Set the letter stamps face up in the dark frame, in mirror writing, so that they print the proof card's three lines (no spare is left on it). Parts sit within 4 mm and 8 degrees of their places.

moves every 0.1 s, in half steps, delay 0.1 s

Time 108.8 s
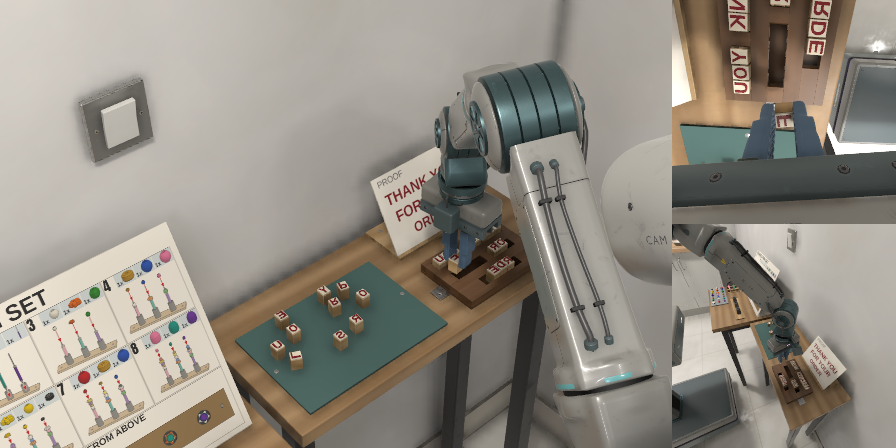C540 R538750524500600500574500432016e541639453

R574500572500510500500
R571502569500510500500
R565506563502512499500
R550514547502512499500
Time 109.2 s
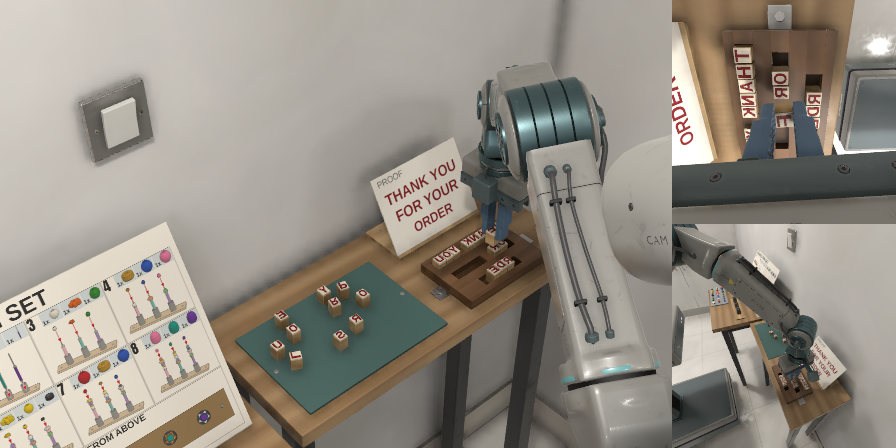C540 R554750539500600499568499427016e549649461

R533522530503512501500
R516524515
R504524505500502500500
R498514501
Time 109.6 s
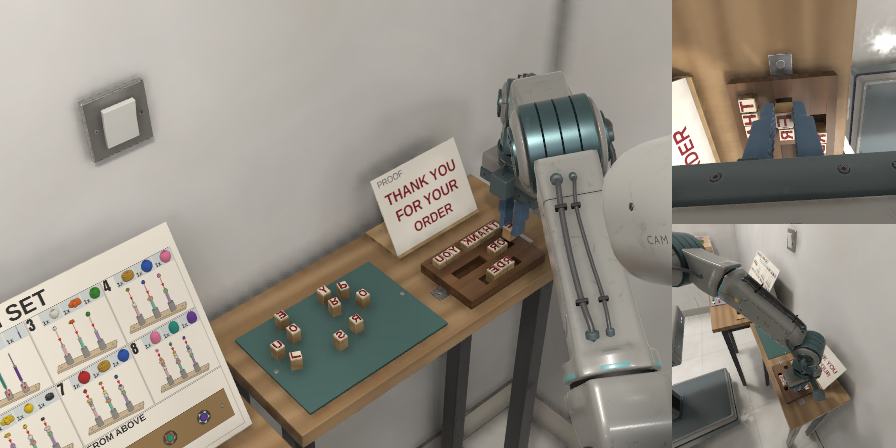C540 R560755545500600500563501422016e553657466

hold
hold
hold
R500502500
R499506498
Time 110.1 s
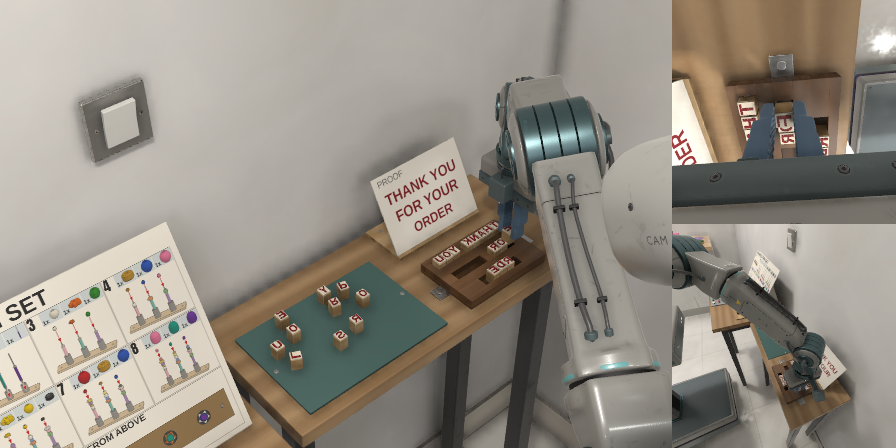C540 R560756545500600500563500422016e553659466

R499510498
R499510498
R500512500
R500512500
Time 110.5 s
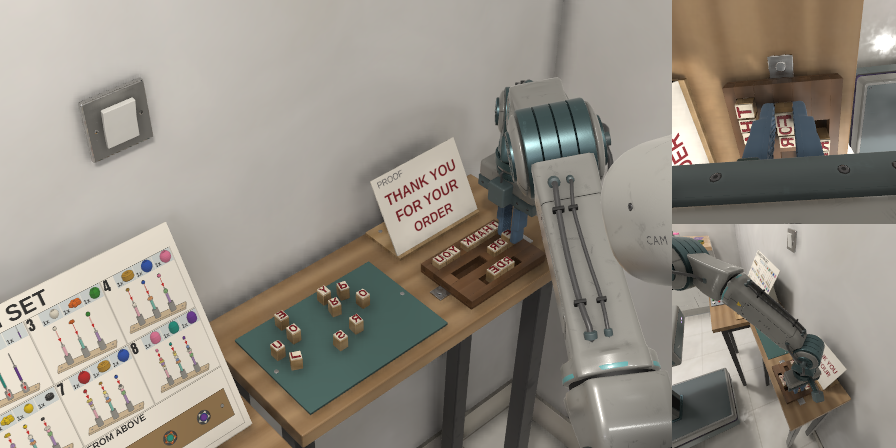C540 R560758544500600500563500422016e553659467

R500512500
R500510500
R500506500
R500502500
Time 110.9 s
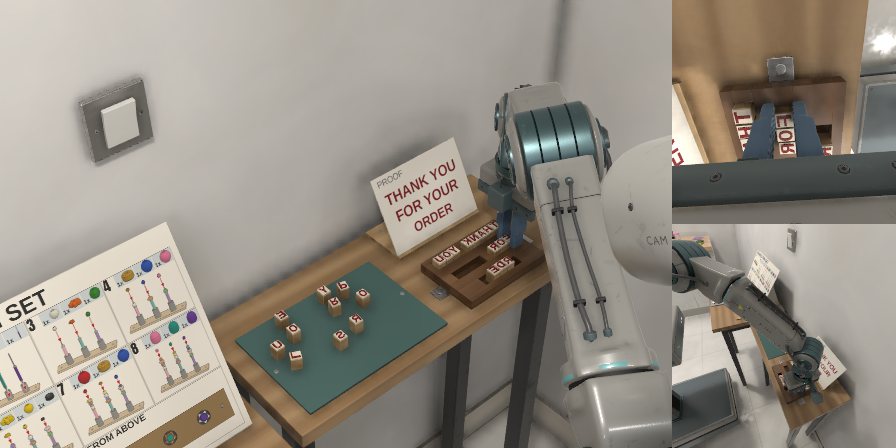C540 R560760544500600500563500422016e553661467

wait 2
R500502500500500500510
R500502500500500500508
R500500500
hold
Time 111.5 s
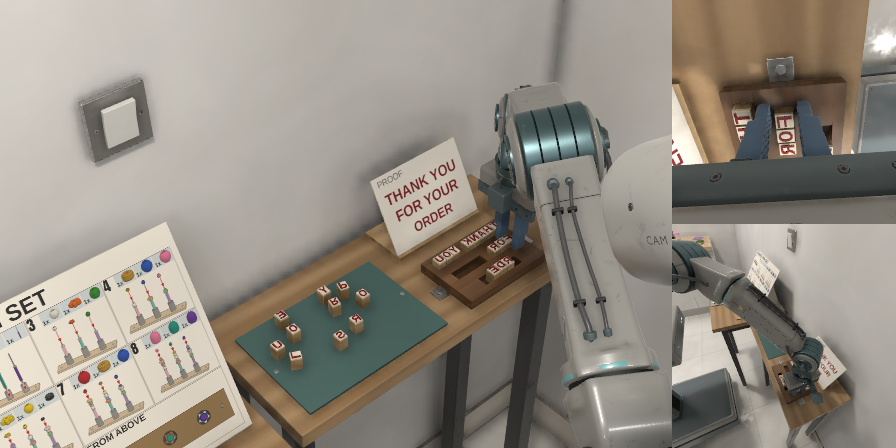C540 R560761544500600500563500422024e553661467

hold
hold
R497482499500498500500
R492464497500492500500
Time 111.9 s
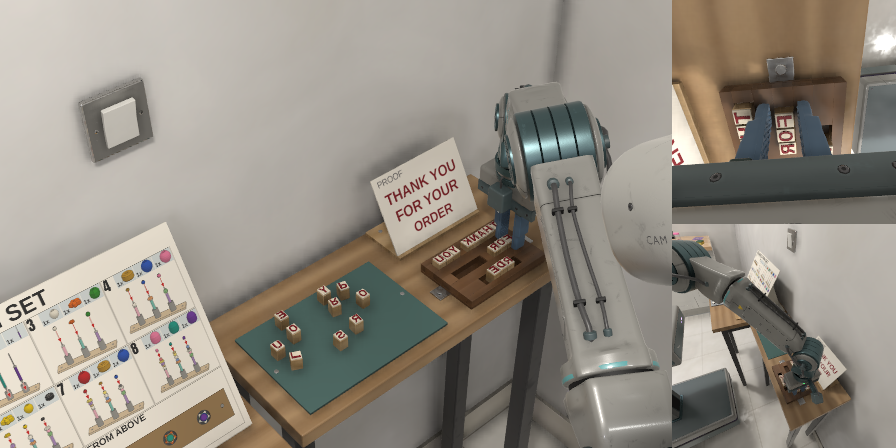C540 R560760544500600500563500422024e553661467

R477458490500478500500
R458466480500466500500
R437478468500458500500
R423486461500458500500e476462477
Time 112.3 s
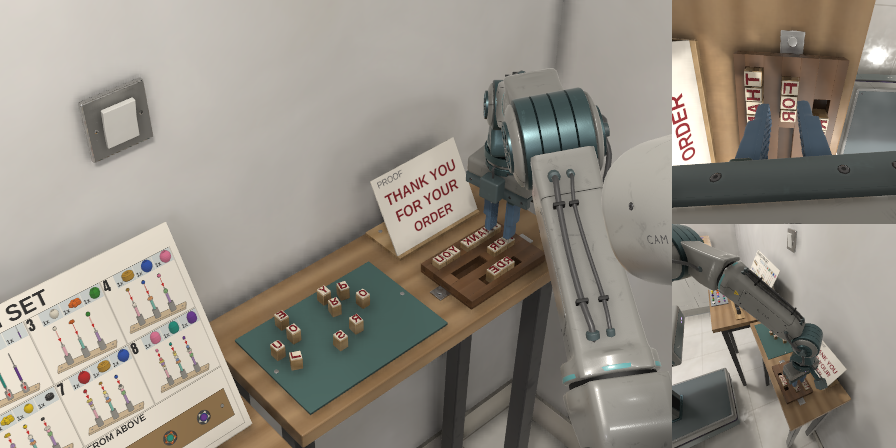C540 R554753541500600500576500435024e551654464

R415494457500458500500
R413498456500458500500
R410500455498458501500
R410500455498460501500
